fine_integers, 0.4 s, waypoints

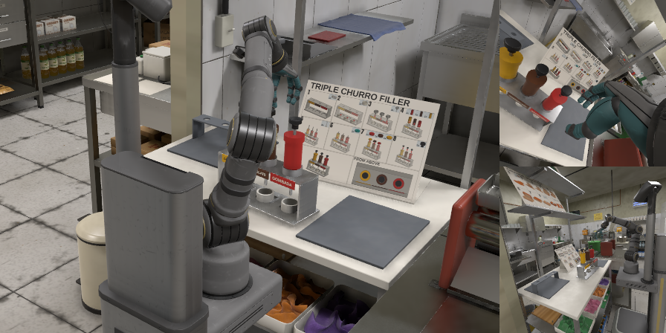R 358 48 354, 0 1 -100, 98 -19 0, 44, tips 13 11 104, 20 67 105, 5 67 105. Base. Camera -981 -808 890, 74 53 -41, 59 -81 3
35763,4802,35375,-24141,-19985,-70,4384,1319,1103,10412,2032,6745,10517,533,6750,10474,0,0,0

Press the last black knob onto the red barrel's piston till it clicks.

done
